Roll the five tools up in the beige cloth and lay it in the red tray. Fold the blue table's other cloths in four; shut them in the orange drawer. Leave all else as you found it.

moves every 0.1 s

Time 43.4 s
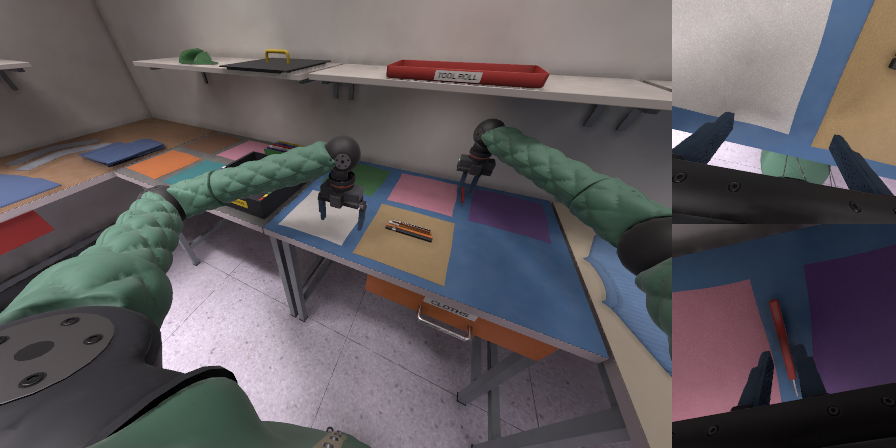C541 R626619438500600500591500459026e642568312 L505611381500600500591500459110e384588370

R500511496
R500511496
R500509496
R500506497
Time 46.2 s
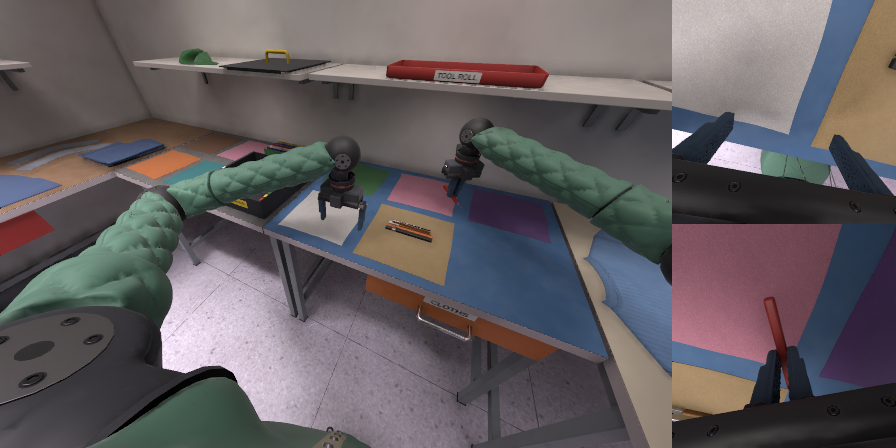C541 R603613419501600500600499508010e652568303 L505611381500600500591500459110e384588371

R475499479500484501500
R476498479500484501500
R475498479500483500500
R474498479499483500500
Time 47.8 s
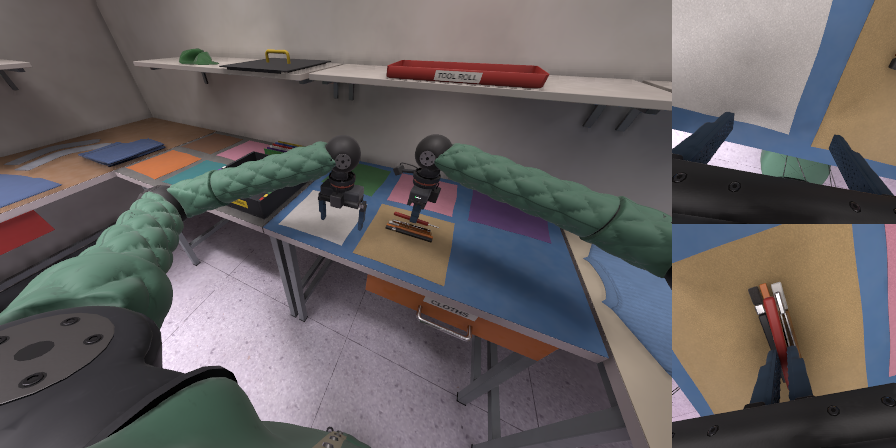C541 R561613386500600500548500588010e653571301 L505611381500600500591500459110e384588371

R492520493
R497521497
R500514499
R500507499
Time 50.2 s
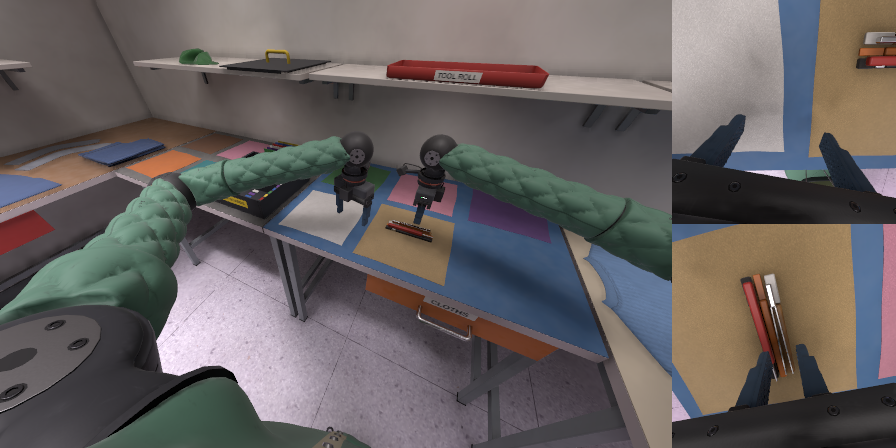C541 R567613389500600500545500590029e655571299 L514611388500600500574500432086e391581376

R531499513500501500503 L517498511500517500494
R530499512 L517498512500516500500
R531499513500500500503 L516498512500517500493
R530500513e503498497 L517498512501517500500
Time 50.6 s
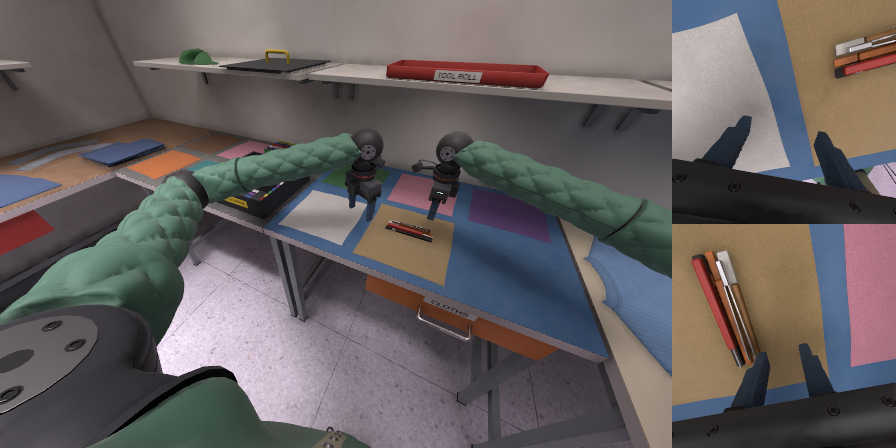C541 R580614394500600499545501589035e658571296 L521611393500600499555500416073e398581379

R528501512 L517499512501517500493
R521506508 L517499511500516500500
R512512504 L517498511500516500493
R505514501 L517497511501517500500
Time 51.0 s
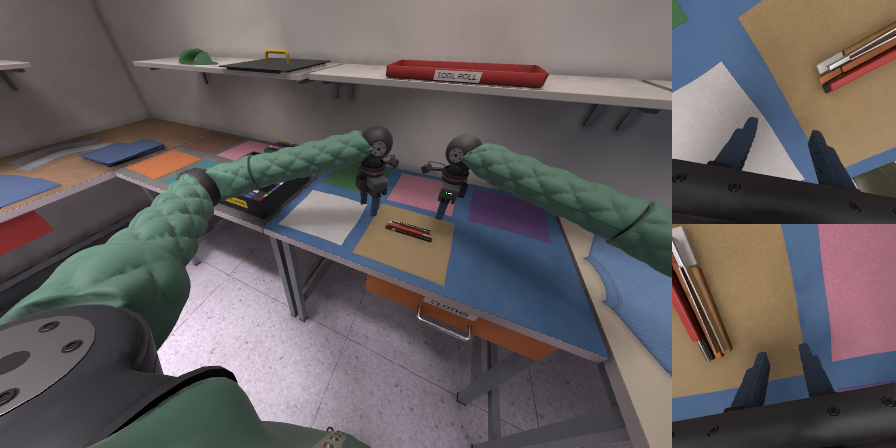C541 R587618398500600499545501589035e659571294 L528611399499600500533500406059e405581382

R501511499 L517498511501517500494
R500505499 L517498512500517500500
R500500499 L517498512500516499493
L516498512500516499500
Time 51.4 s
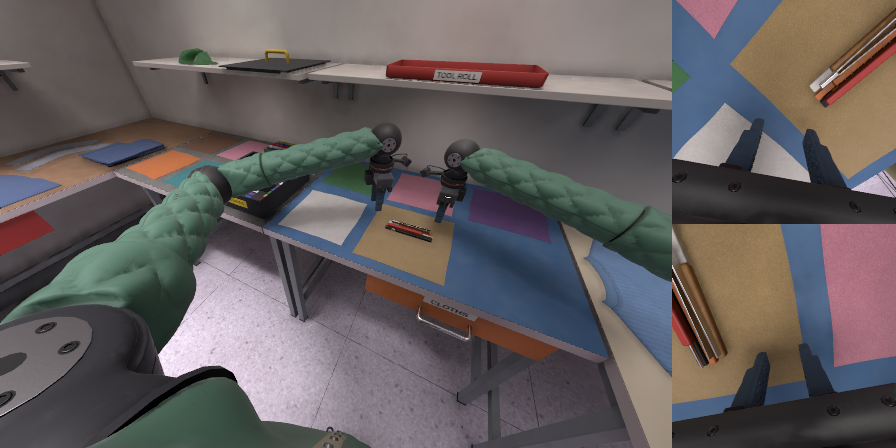C541 R587620398500600500545500589035e659572294 L535611404500600499509499400046e412580384

L517499511501516500497e521496506
L519500511501517500500
L520502510501517500497
L521503510500517500500
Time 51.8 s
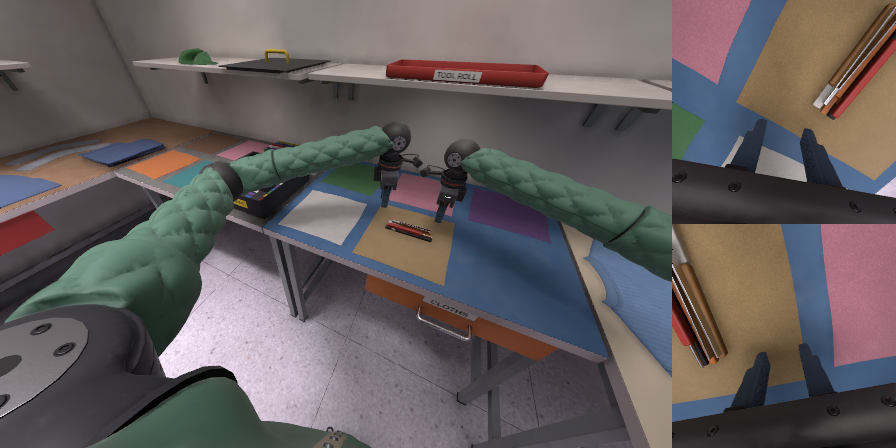C541 R587620398500600500545500589035e659572294 L543612409500600500484500401040e419579386

L521503510500517500497
L521503510500517500500
L521505509501516500500
L517508507501513500500
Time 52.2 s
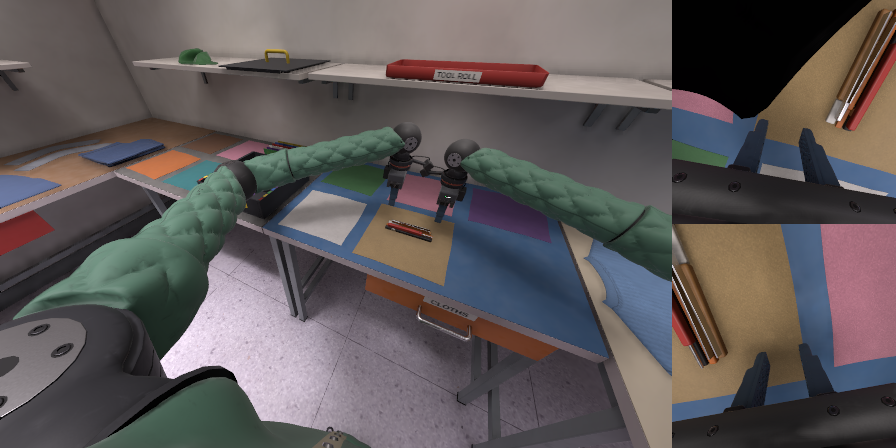C541 R587620398500600500545500589035e659572294 L551614414499600500461500408037e429578388

L512512505500509499500
L506513502500505499500
L502512500
L500506499
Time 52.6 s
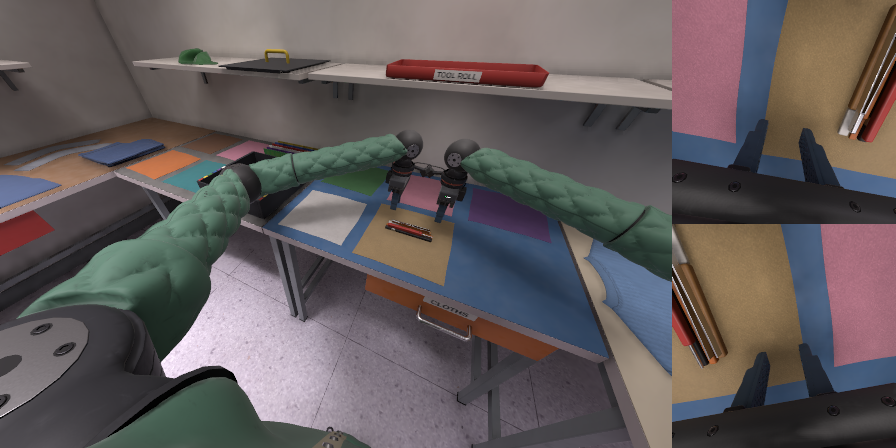C541 R587620398500600500545500589035e659572294 L554620415500600500455500411037e431581387

L500501499
hold
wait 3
R499499499 L500497499
hold
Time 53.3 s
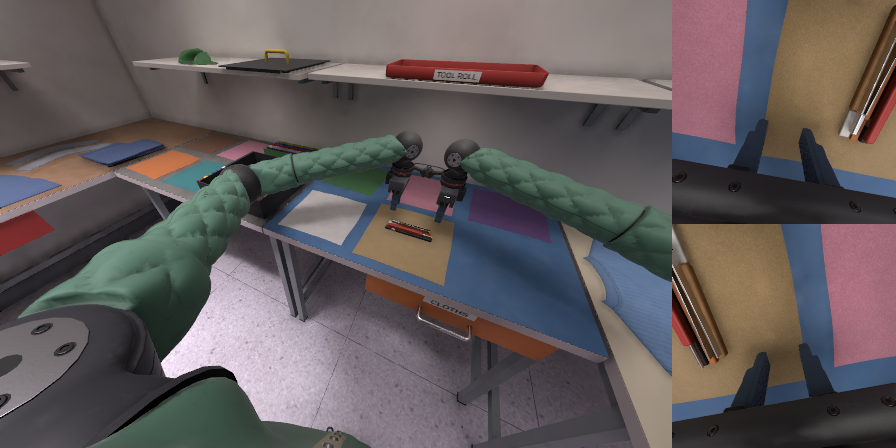C541 R587620398500600500545500589035e659572294 L554620415500600500455500411037e431581387

L500497498
hold
hold
R500501499 L499500499
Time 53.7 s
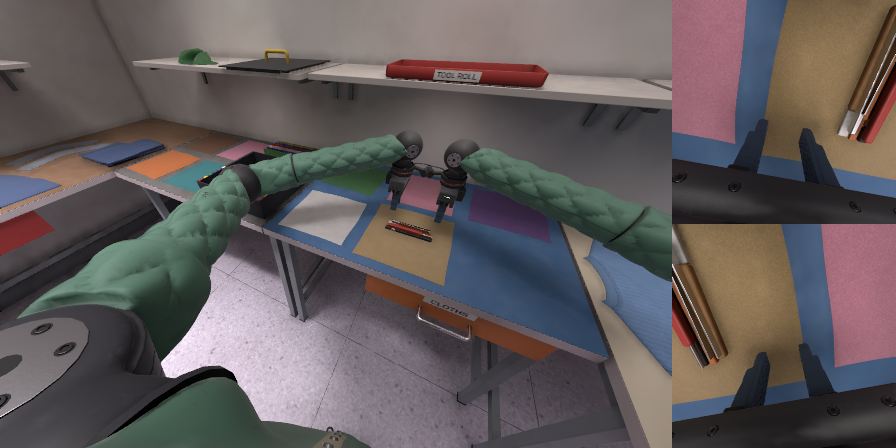C541 R587620398500600500545500589035e659572294 L554620414500600500455500411037e431581388

R500503499 L499503499
R499506498 L500506499
R499507498 L500508498
R500508498 L500508498
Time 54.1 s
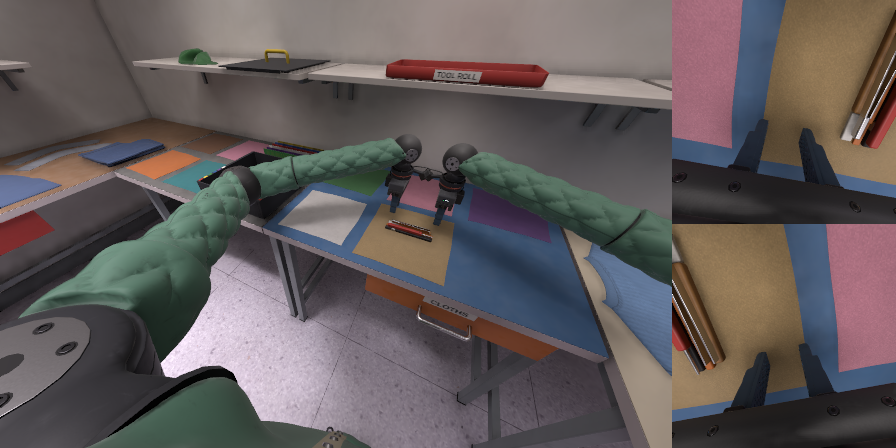C541 R587623397500600500545500589035e659574294 L553623414500600500455500411037e431582387

R500507499 L499507498
R500505499 L499504498
R499503499 L499503498
hold
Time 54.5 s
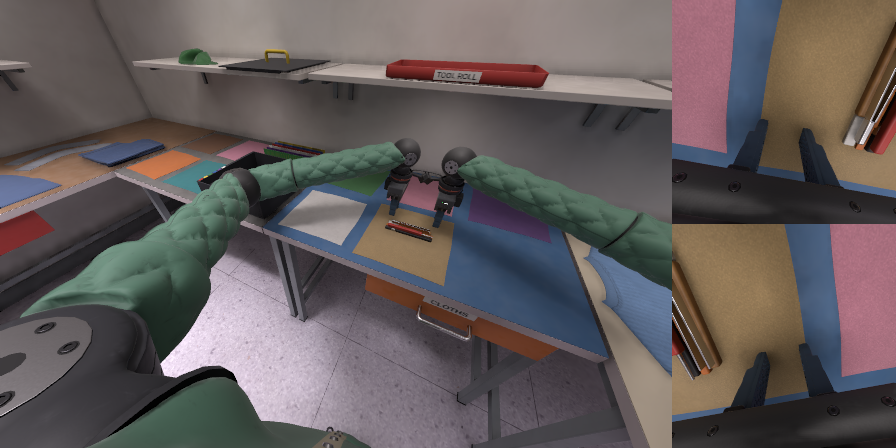C541 R587625398500600500545500589035e659575294 L553625414500600500455500411037e430584387

R500501499
L500500499500500500497
L500500499500500500508
hold
L500499499500500501510
hold
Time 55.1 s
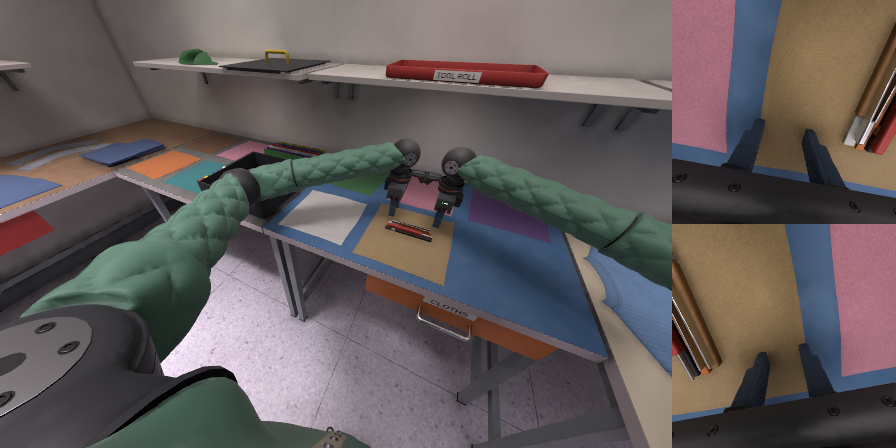C541 R587625398500600500545500589035e659575294 L553625414500600500455500411046e431584387

L500500499500500500490
hold
hold
hold
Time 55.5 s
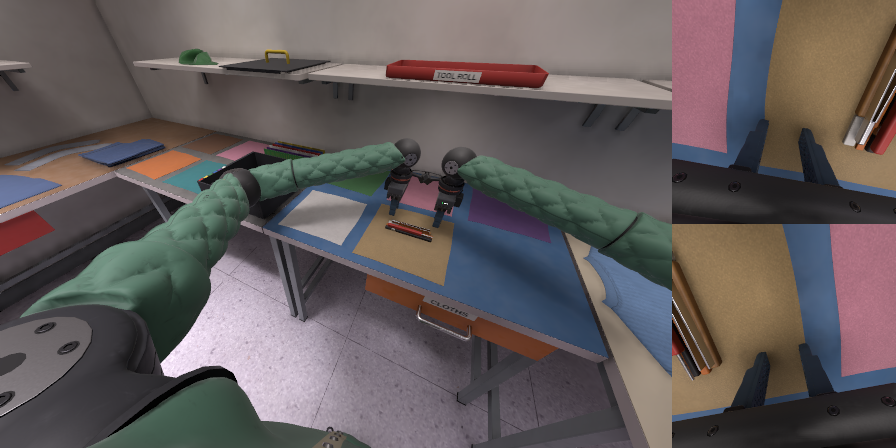C541 R587625398500600500545500589035e659575294 L553625414500600500455500411036e431584387

R499501498500500500496 L500499498500500500494
R499501497500500500490 L500499497500500500490
R499501496500500500490 L499499497
R498501496500500500490 L499499497500500500495
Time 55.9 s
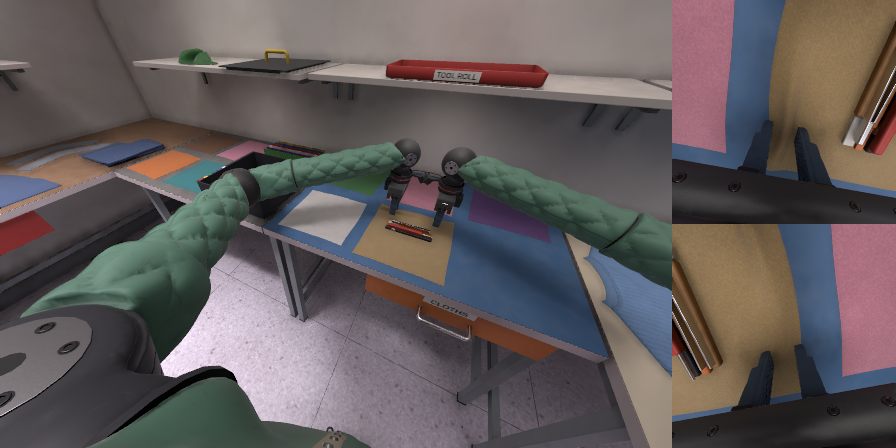C541 R587625397500600500545499589025e659575293 L553625414500600500455500411026e430584387

R498501496500500500497 L499499496
R498501496499500501490 L498499496500500500496
R499501496 L498499496
R499501496500500500497 L499500497500500500495
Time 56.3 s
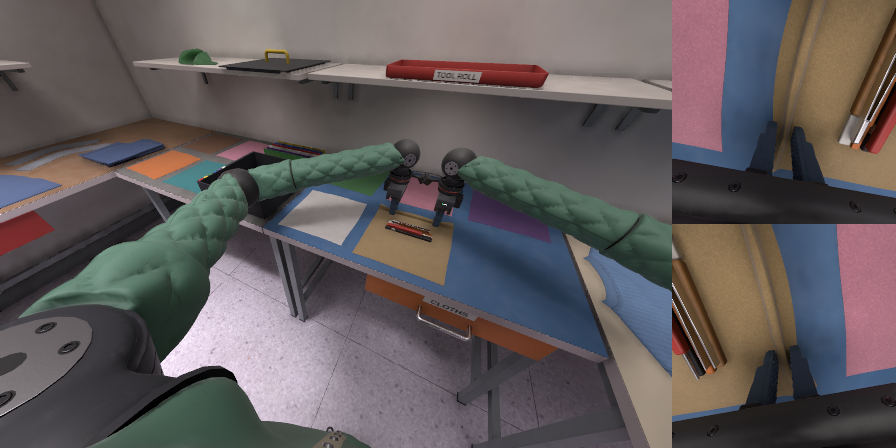C541 R586625396500600500545500589016e659575293 L552625413500600501455501411018e429584387

R499501496 L499499497
R499501496499500500496 L499499496500500501496
R499501496 L499500496
R499501496500500500497 L499499497499500500497
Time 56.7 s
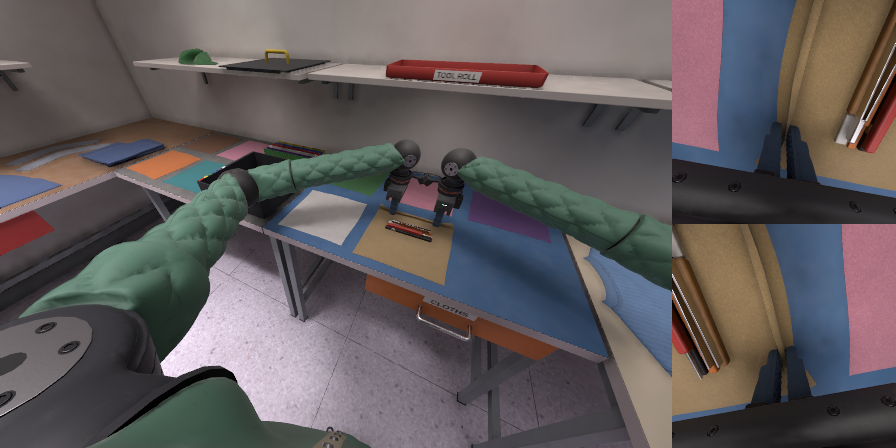C541 R586625396500600500545500589008e659575293 L552625412500600501455501411008e429584387

R498501496 L499499497e503500500
R498501495 L499500496500500500500
L499500496
R499501496 L499499497
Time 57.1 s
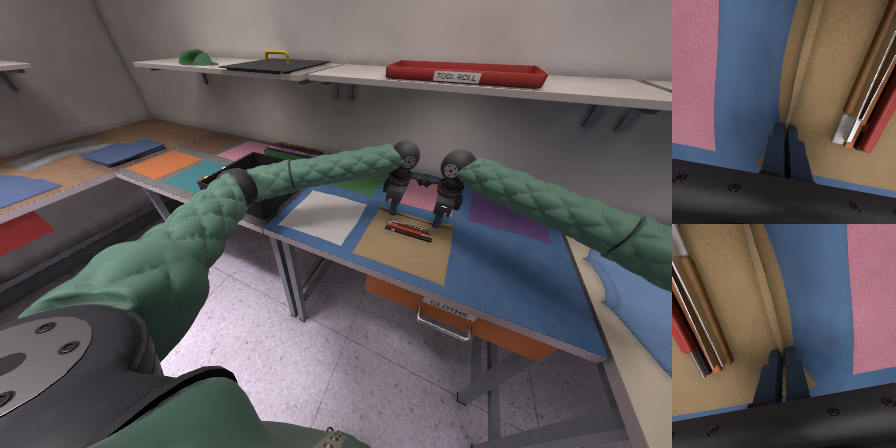C541 R585626395500600501545499589006e660576292 L552626411500600500455500411003e428584387

hold
L499500498
hold
hold
R499499497 L499497498
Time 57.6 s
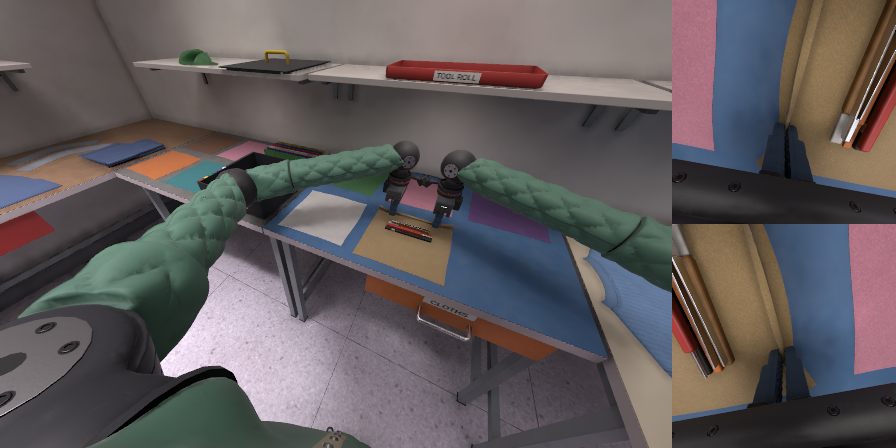C541 R585626394500600501545499589006e660576292 L551626411500600500455500411003e428584387

R499496496500500500500 L499494497501500500500
R499492495501500499500 L499490496502500499500
R498488495502500499490 L498488495502500499500
R497486495503500499500 L498487495502500499500
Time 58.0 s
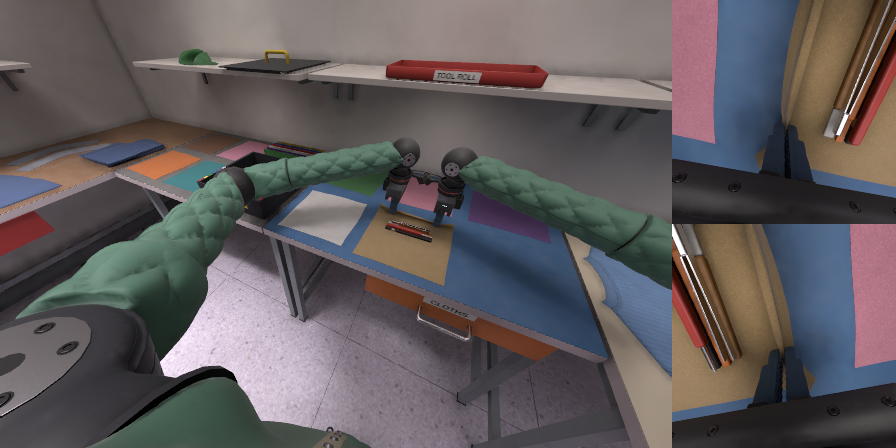C541 R584623393501600503545497589006e661575291 L551622409501600503455503411003e427583387

R498488495503500499500 L498488495503500499500
R498489494503500498500e501495500 L498489494504500498500
R497490493504500498500e502495499 L497490493505500497500
R496491493506500497500 L496491492505500497500
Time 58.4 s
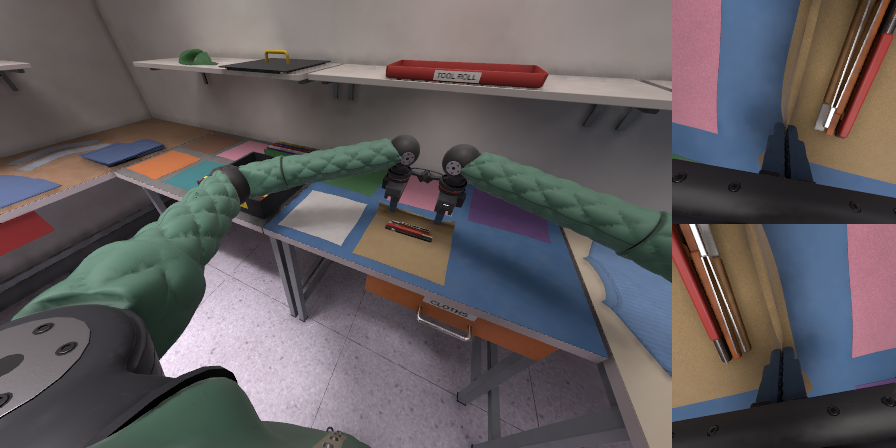C541 R583618390504600508545491589002e662572290 L550618407504600509455510411003e424581387

R496492492506500497500 L496491492505500497500
R497492491506500497500 L497491492506500497500
R497492491506500497500 L497492492507500497500
R496494491507500496500 L496494491507500497500
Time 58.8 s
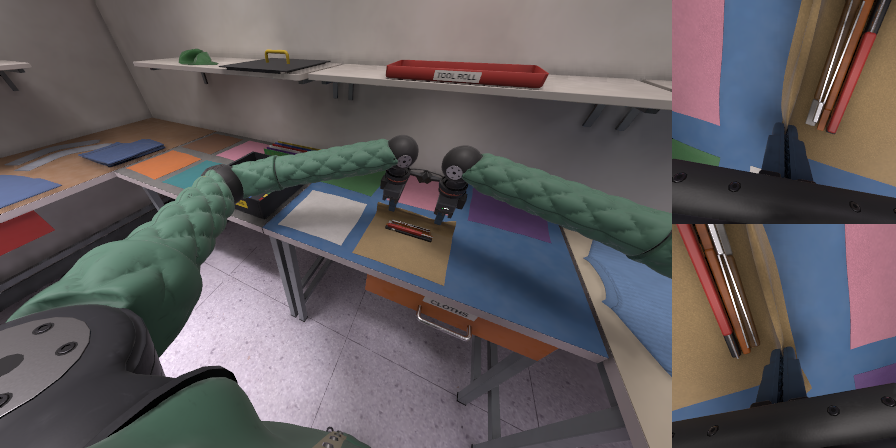C541 R582615387509598517544481588002e664570288 L548615404509598518456520412003e420580386

R495495491508500496500 L496495491508500496500
R495496491509500496500 L496496491508500496500
R496496491509500496500 L496497491508500496500
R496497491509500496500 L496498490509500495500
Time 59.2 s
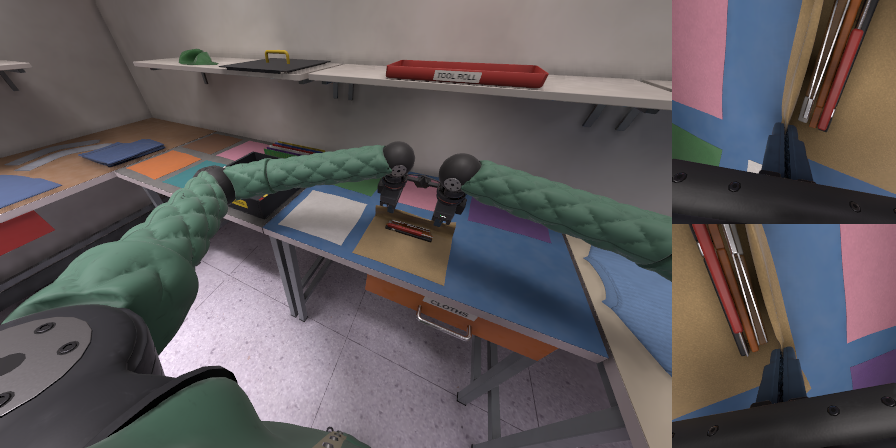C541 R580614384515594530542467584002e666570285 L547614401515594529458533416003e415581385

R496498491509500495500 L496498490509500495500
R496499490509500495500 L495498491509500496500
R496500490508500496500 L496499491509500496500e491502497
R496501491508500496500 L496501491508500496500
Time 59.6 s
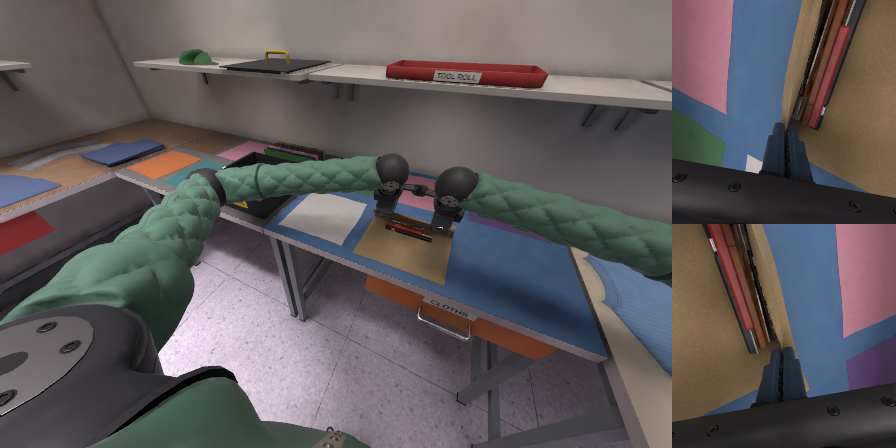C541 R578615380520589541540454579002e668570283 L545614397521589541460546421003e410582383

R496502491508500496500 L496502491507500496500
R496502491507500496500 L496502491507500497500
R497501492506500497500 L497502492507500497500
R497500494505500498500 L498501494505500498500
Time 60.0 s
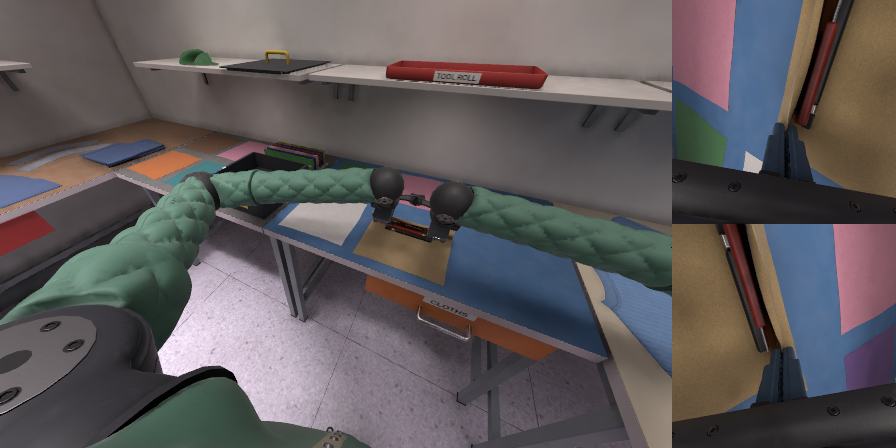C541 R577616377525583549537445575002e669572282 L543616394525583550463556426003e406584382

R498500496 L498500495503500498500
R499499498502500499500
hold
R500499499
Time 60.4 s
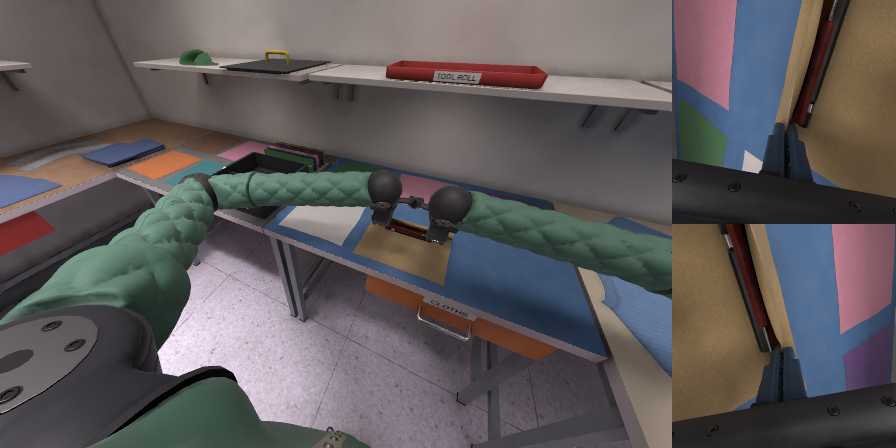C541 R576616377526582551537443573002e669572282 L543616393526582551464557427003e405584381

hold
hold
R499499497501500499500 L499499497502500500500
R498499495503500499500 L498499496503500499500
R498499494505500498500e501500499 L497499494504500498500
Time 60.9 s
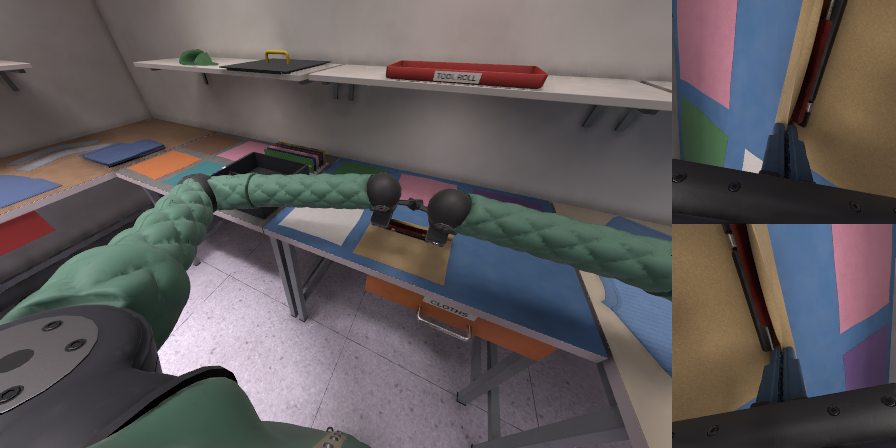C541 R576616376527580553536440572002e669573282 L542616393527580553464560428003e405585381

R497500493505500498500 L497500492505500497500
R496500492505500497500 L497501492506500497500
R496501492506500497500 L497501492506500497500
R497501492506500497500 L497501492506500498500
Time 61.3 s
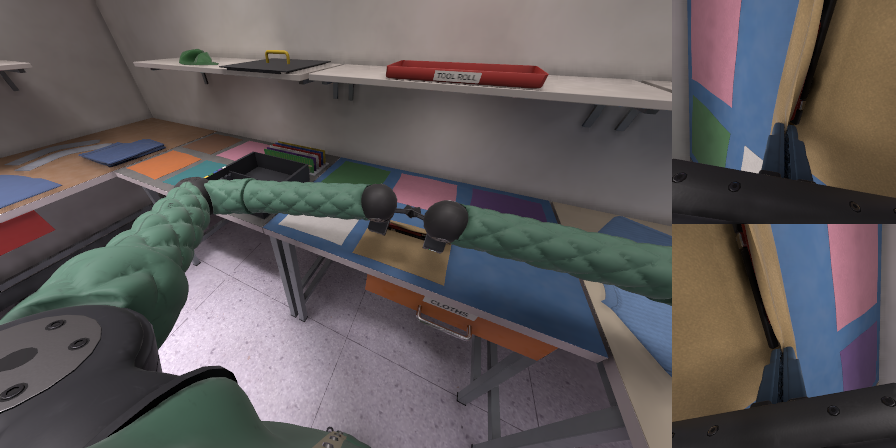C541 R574617373530575560533433567002e669573282 L541616390530574560467567433003e402587380

R497502492505500497500 L497502493505500498500
R497503493505500497500 L497503493505500497500
R497504494505500498500 L497503494505500497500
R498504494505500498500 L497504494505500498500
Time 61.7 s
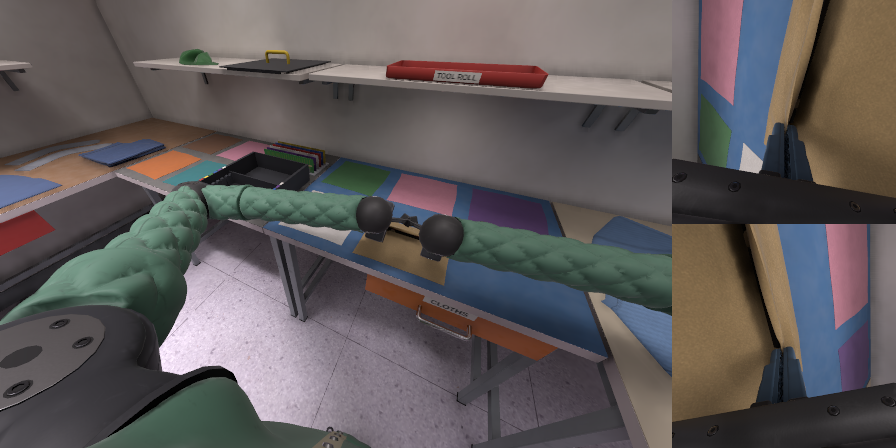C541 R573619371532569565531428562002e669575282 L540618387533569565469573438003e400589378

R498505494505500498500 L498504494505500498500
R498506495504500498500 L499505495
R499505496 L499505496503500499500
R500503497502500499500 L499504497
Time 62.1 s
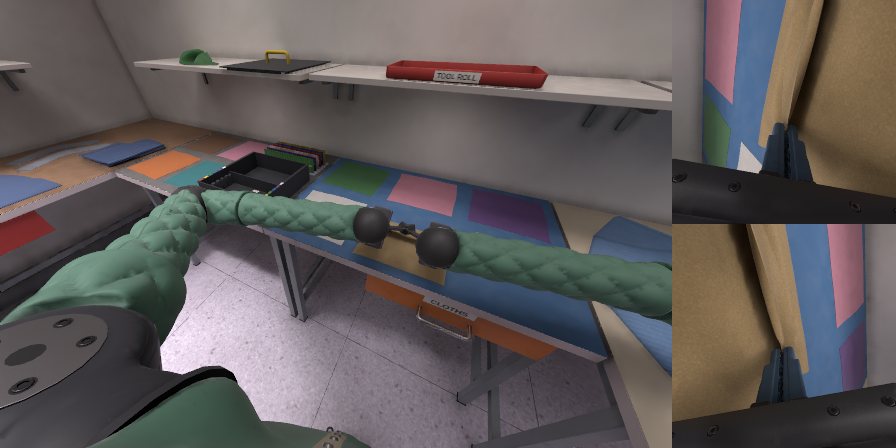C541 R573621369534565568529424558002e668577281 L539621386534565568471576442003e399592377

R500502498 L500502498501500499500
hold
L500499499
R500499499
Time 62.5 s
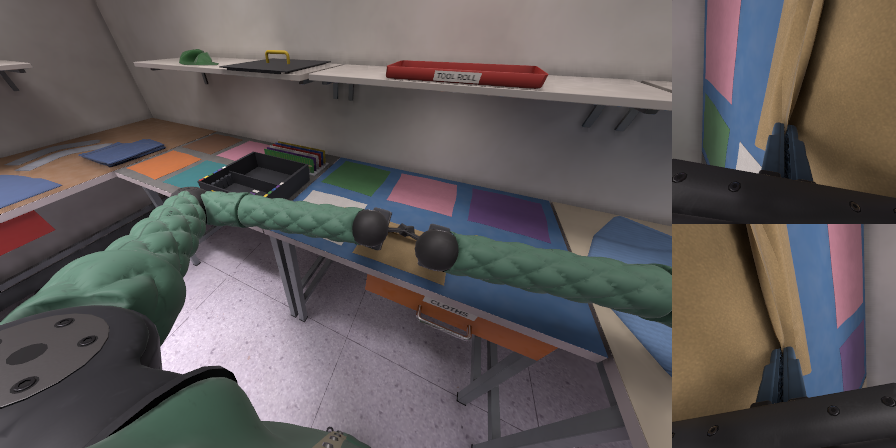C541 R572622369534564568529424558002e668578281 L539622386534564568471577442003e398592377

hold
hold
R500499499500500500510
R501498499500500500508
R501496500500500500513
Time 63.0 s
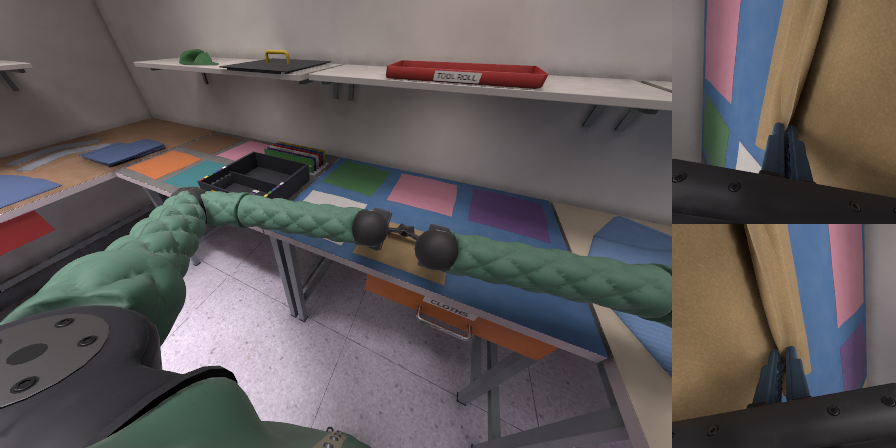C541 R572622369534565568529424558012e668578281 L539622386534564568471576442003e398592377

R501495501
R501495501501500500506
R499494497
R497491492500500500504
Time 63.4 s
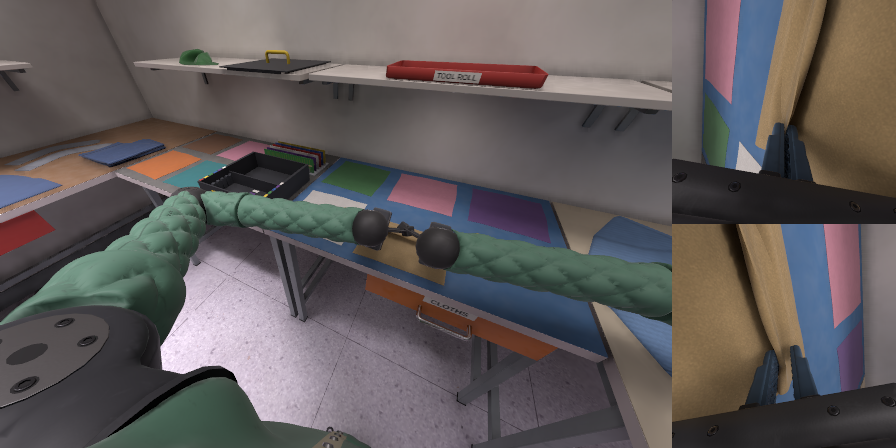C541 R573620369534564569529423557016e668577281 L539622386534564568471576442003e398592377

R495488490498500501500
R495487492495500502508
R497489496491500504500e501491502
R500491501487500506508e500491502
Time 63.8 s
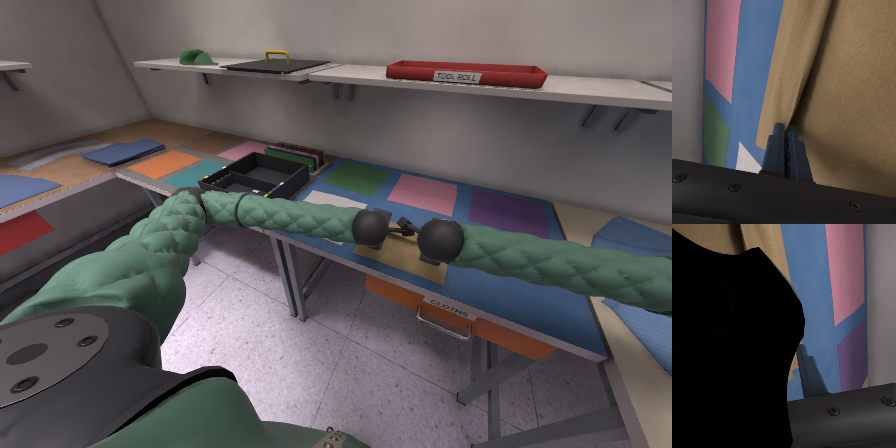C541 R571616366532570564531429563028e668575282 L539622386534564568471576442003e398592377

R501493503485500508500e500494501
R501493504485500508506e498495503
R500492503486500507500e498495504
R500492502488500506503
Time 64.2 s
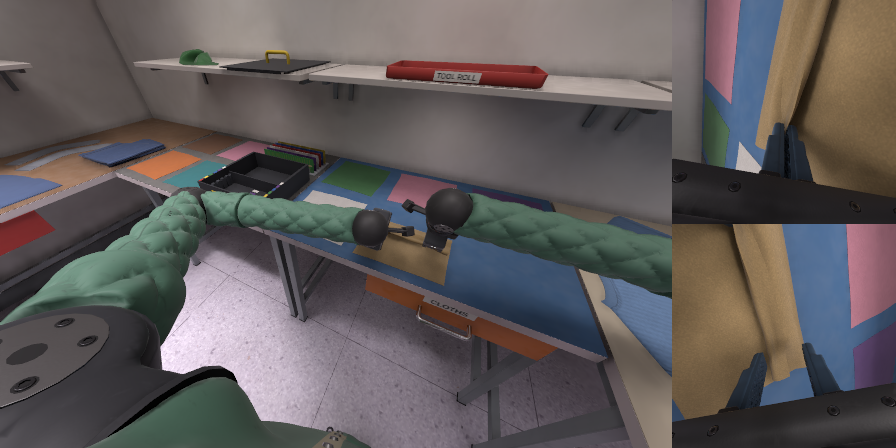C541 R571613368524585547538447576042e668571283 L539622386534564568471576442003e398592377

R500494501491500505500
R501496501494500504500
R501497500497500502500
R500498499
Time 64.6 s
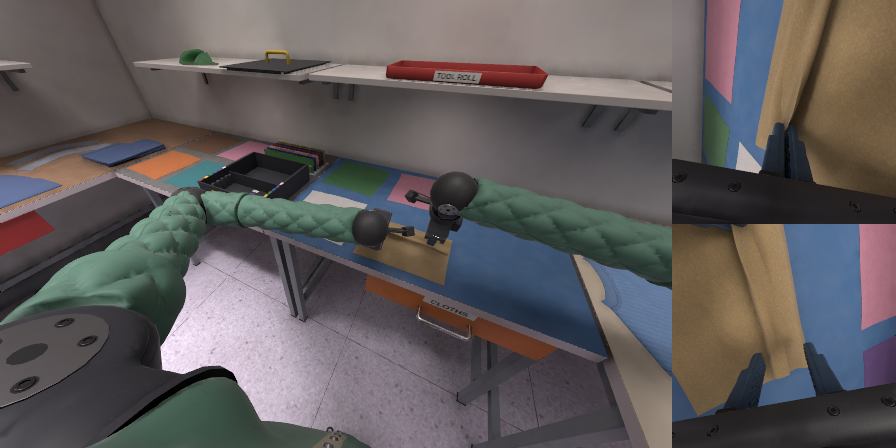C541 R571612369519591538540458581045e668570283 L539622386534564568471576442003e398592377

hold
hold
R501499500499500501503 L501497500500500500507
R501500501497500501505 L501496500500500500512
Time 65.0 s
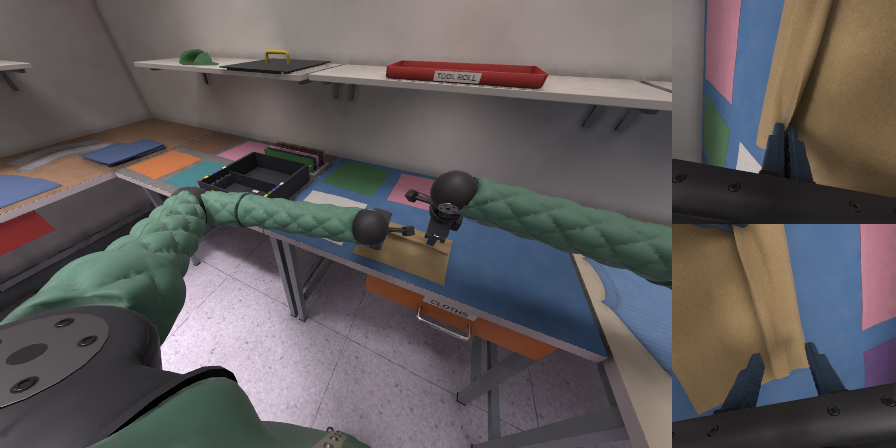C541 R571612369518591537541459582050e668571284 L539621386534565568471576442009e398592377

R501500502496500502500 L501496501
R500499502496500502504 L501496500501500500503
R500499502495500503500 L500493497
R500500503495500503504 L498490492500500500506e501495502
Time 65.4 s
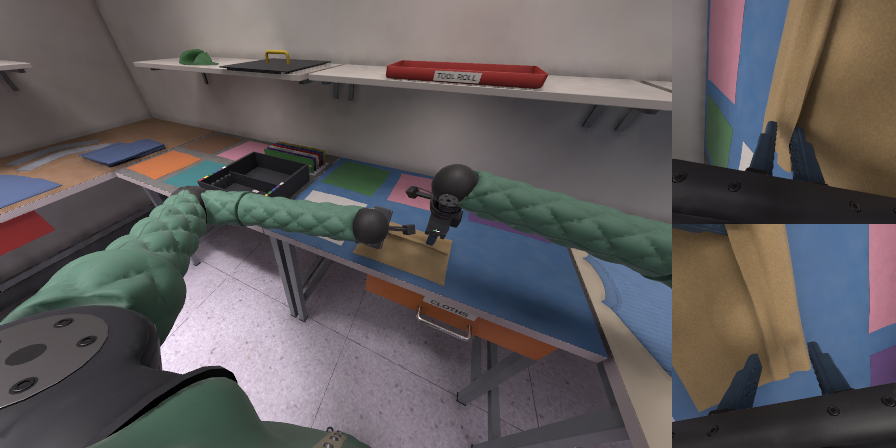C541 R571612371515594530542466584058e667571284 L539620385534564569471577443024e399592377

R500500503495500502500 L496488490498500501500
R500499503495500502503 L497487491496500502510
R500499503495500503500 L502489494492500504500
R500499503495500503504 L506492499489500506510
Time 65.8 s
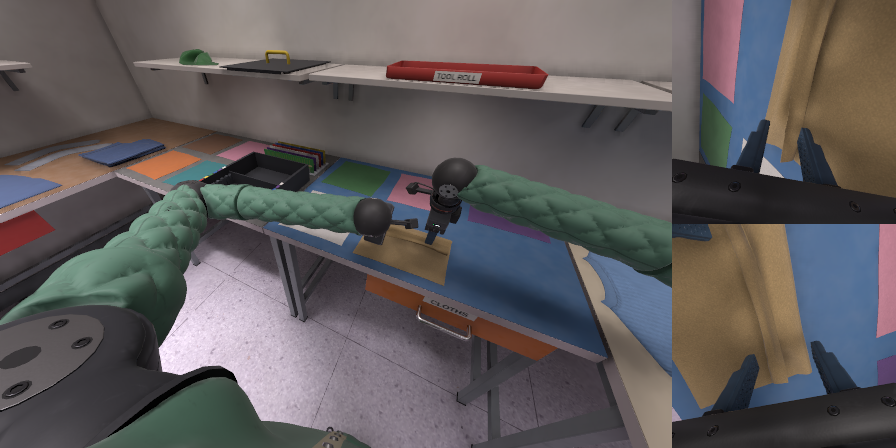C541 R571613372511597523543474586065e666571286 L539615383532571563468570436043e400588378

R501500503495500503500 L508493501487500507500
R501500503495500502503 L508493501486500507511
R500499502495500502500 L508493501486500507500
R500498503495500503504 L508492501486500507508
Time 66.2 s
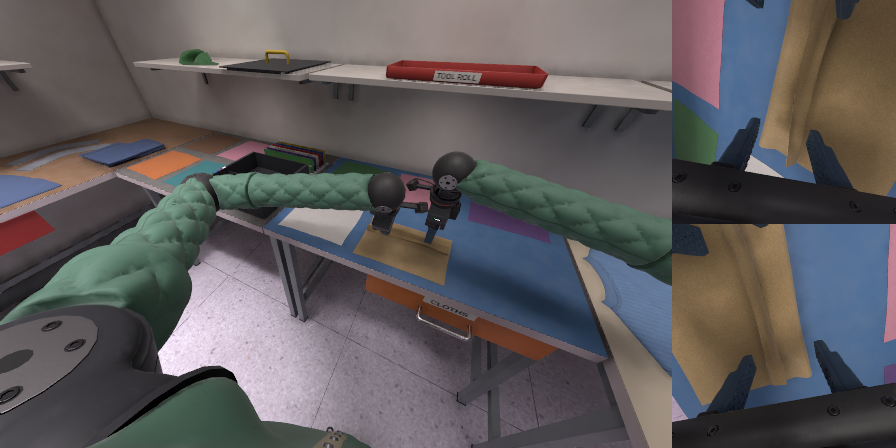C541 R571613374508598516544482588072e665572287 L542613384524585547462553424062e407585382

R500499503496500503500 L507494501486500507500
R500499503495500502504 L507496502486500507506
R500499502495500502500 L505499504486500507500
R500499503495500503503 L504501506486500507505
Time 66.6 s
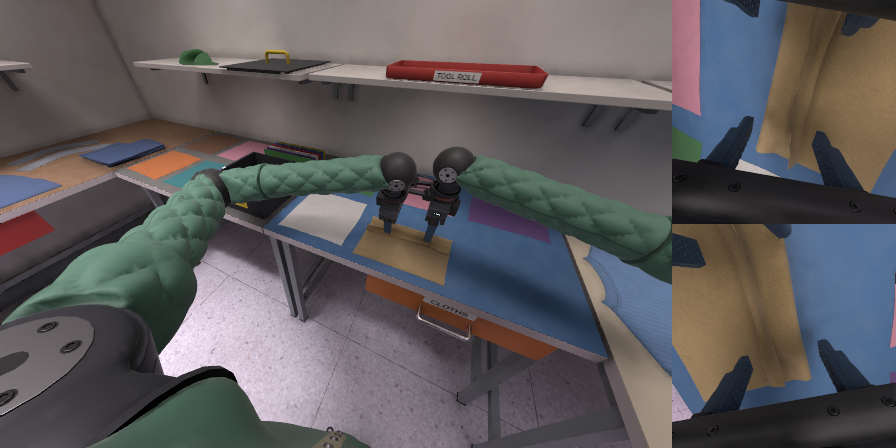C541 R571614375504600509544490589079e663572289 L544613385515595528458532415074e413583384

R500500503495500503500 L504501506486500507500
R500500503495500502503 L504501506487500507506e517499504
R500501502496500502500 L504501506487500507500e517499504
R500502501496501502500 L503502505487500507500e518499504
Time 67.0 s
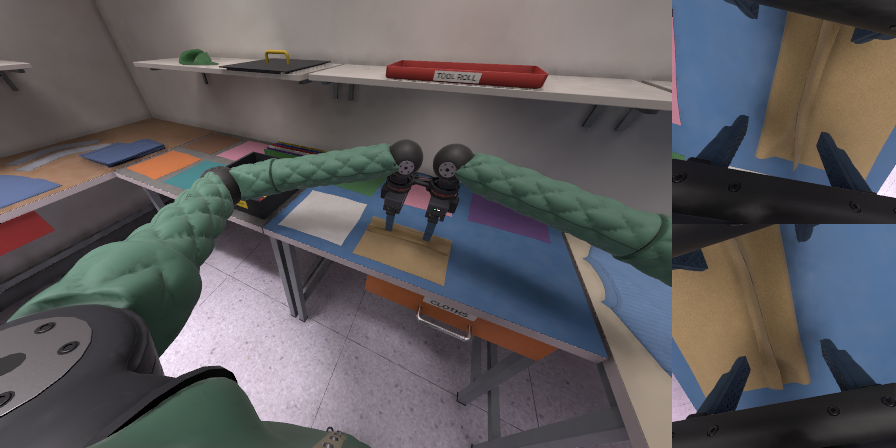C541 R571614377501600502545498589082e662573290 L546614388505600509455510411080e419582386

R500506500 L502505504490500505500e514504502
R500508500 L502507503494500504500
R500507499 L501508501497500502500
R500505499 L500506499499500500503
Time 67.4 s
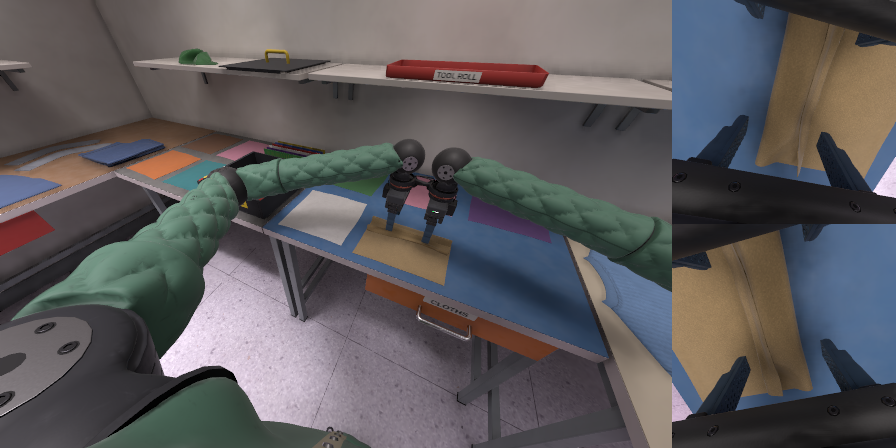C541 R571618377500600500545500589082e661575290 L546617389500600500455500411080e423582386

L499503499
L500500499
R500499499
R500499499
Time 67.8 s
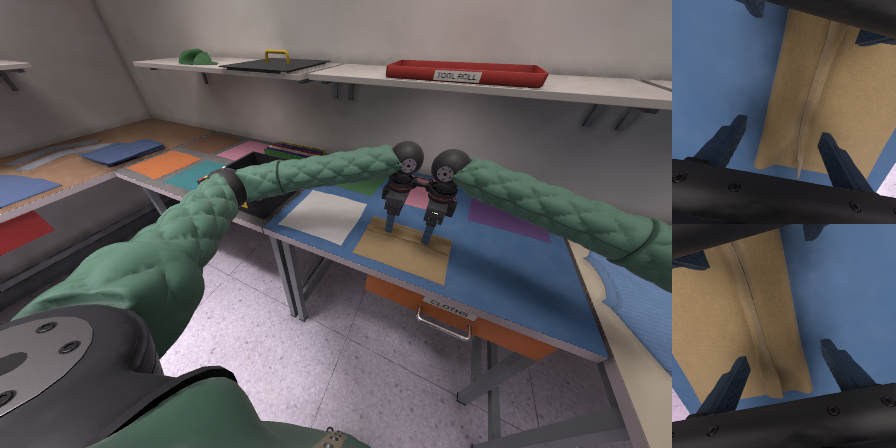C541 R571618377500600500545500589082e661575291 L546618389500600500455500411083e422583386

hold
hold
R500501499 L500501499
R500504499e499501501 L500504499
R500508499 L500508499
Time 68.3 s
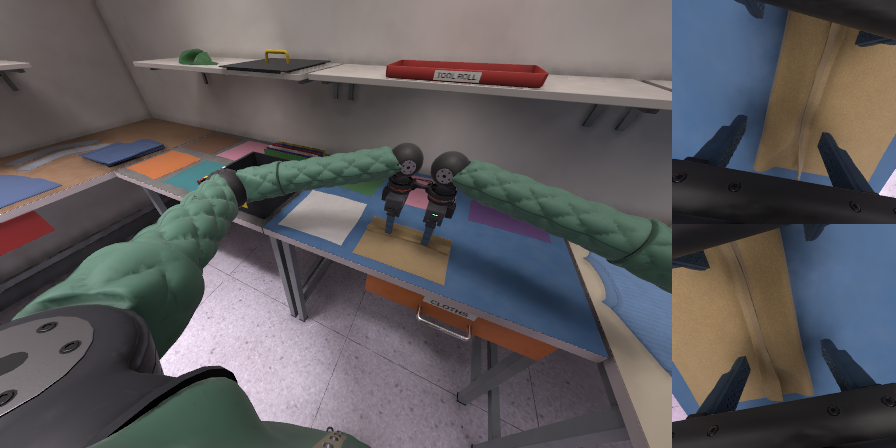C541 R571620377500600500545500589082e661575290 L546619389500600500455500411083e422584386

R500508499 L500509499
R500510499 L500510499
R500508499 L500509499
R500506499 L500506499
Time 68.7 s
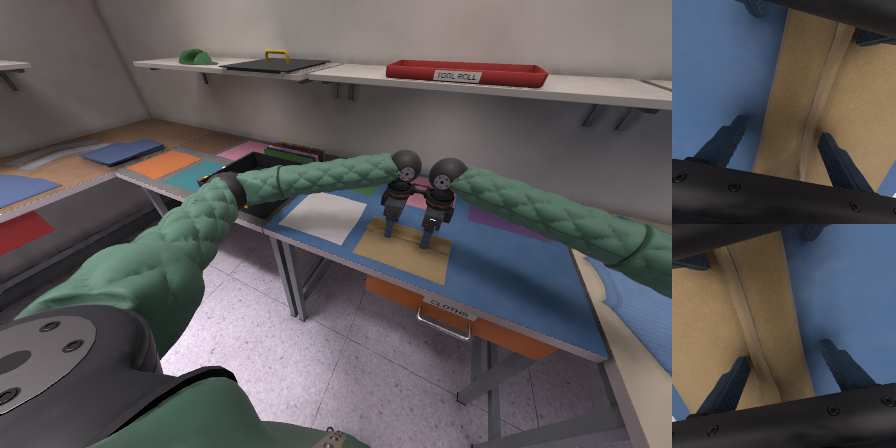C541 R571624377500600500545500589082e661577290 L546624389500600500455500411083e422586385

R500504499 L500503499
L500501499
hold
R500498499500500500496 L500498499500500500496
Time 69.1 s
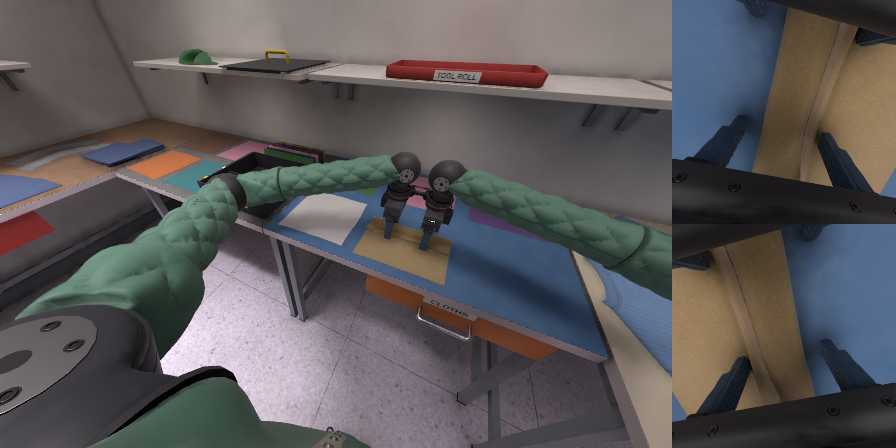C541 R571625377500600500545500589082e661578290 L546625389500600500455500411083e422587385

L500498499
L500498499500500500496
R500499499500500500496
L500499499500500500497
